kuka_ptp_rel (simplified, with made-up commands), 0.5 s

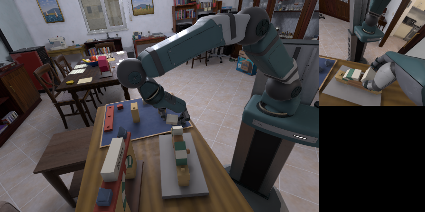R joints 30 38 69 108 -145, 451 -267 254, -21 -27 -94, -53 84 -13, 35, tips 15 21 124, 21 71 125, 4 71 125. Torso joints 636. Base. Camera 802 6 589, -62 -58 -53, -64 76 -9

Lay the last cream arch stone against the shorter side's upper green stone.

PTP_REL {A1 -1.07, A2 2.37, A3 5.30, A4 -2.51, A5 -9.61}
GRIP(20.6)
